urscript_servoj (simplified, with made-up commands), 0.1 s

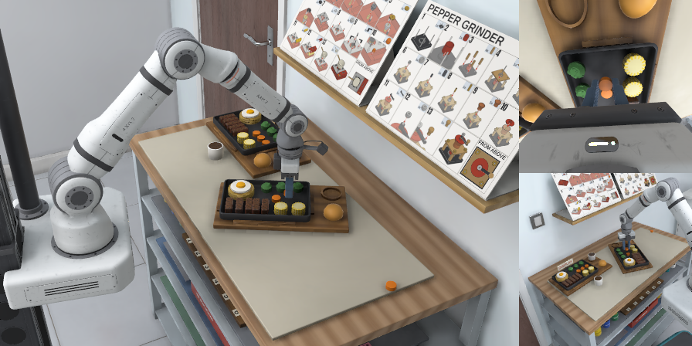R joints -9 38 97 0 45 25, 620 89 920, 0 0 -100, -29 -96 -1, 25. Torso joints 519. Base. Camera 181 -1333 1968, 20 81 -55, 97 -24 0
servoj([-0.1551, 0.6709, 1.6880, 0.0065, 0.7789, 0.4411])
rq_move(198)
set_torso([0.519])
set_base([0.000, 0.000, 0.0000])

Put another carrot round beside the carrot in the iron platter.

servoj([-0.1551, 0.6825, 1.6877, 0.0072, 0.7683, 0.4405])
rq_move(207)
set_base([0.000, 0.000, 0.0005])
